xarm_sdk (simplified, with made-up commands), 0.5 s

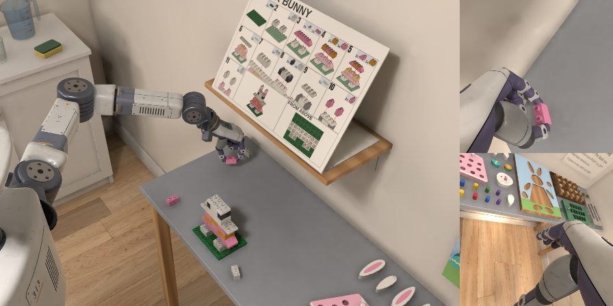R 444 -238 1027, 0 0 -100, 100 0 0, 96, tips 15 -12 123, 21 106 124, 4 106 125, -13 107 122, -28 104 102. L 525 592 854, 0 0 -100, -99 -15 0, 15, tips 14 -25 124, 19 -65 126, 7 -44 68, -9 -40 60, -21 -39 55. Base. Camera 449 -612 1944, 4 75 -66, 100 -6 0
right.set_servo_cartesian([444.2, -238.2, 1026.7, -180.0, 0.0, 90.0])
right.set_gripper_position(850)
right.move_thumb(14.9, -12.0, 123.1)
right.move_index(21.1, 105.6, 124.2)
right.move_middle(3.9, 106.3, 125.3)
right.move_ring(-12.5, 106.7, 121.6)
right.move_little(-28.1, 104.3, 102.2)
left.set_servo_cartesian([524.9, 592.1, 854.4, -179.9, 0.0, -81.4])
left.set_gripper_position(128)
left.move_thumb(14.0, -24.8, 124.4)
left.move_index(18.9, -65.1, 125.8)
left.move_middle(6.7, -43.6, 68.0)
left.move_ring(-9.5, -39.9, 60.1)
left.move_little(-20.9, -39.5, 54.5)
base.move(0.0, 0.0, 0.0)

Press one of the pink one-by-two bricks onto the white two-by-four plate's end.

right.set_servo_cartesian([444.1, -238.3, 1026.8, -180.0, 0.0, 90.0])
left.set_servo_cartesian([496.6, 489.2, 915.6, -180.1, -0.2, -71.0])
left.set_gripper_position(1)
left.move_thumb(18.8, -47.9, 117.4)
left.move_index(19.7, -41.3, 116.5)
left.move_middle(6.7, -43.6, 64.1)
left.move_ring(-9.5, -40.9, 57.3)
left.move_little(-20.9, -39.9, 52.4)
base.move(-0.1, -0.1, 0.0)
